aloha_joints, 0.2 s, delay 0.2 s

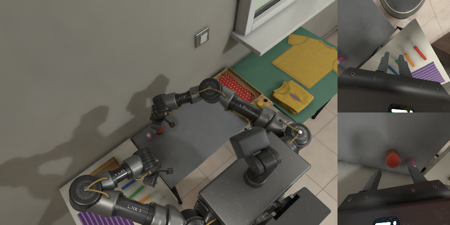R joints 96 -11 -110 58 -63 7 130, 624 67 859, 21 13 -97, -54 84 0, 73. L joints 121 38 -119 144 -65 8 -133, 359 254 933, 0 0 -100, -59 81 0, 26. Torso joints 673. Base. Camera -7 277 2083, 46 -22 -86, -60 -79 -12
[2.119, 0.659, -2.080, 2.510, -1.143, 0.133, -2.317, 0.23, 1.673, -0.184, -1.925, 1.020, -1.103, 0.123, 2.269, 0.66, 0.673, 0.000, 0.000, 0.000]

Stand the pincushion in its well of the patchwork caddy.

[2.119, 0.660, -2.080, 2.511, -1.143, 0.133, -2.317, 0.23, 1.613, -0.193, -1.947, 0.987, -1.069, 0.090, 2.248, 0.66, 0.673, 0.000, 0.000, 0.000]
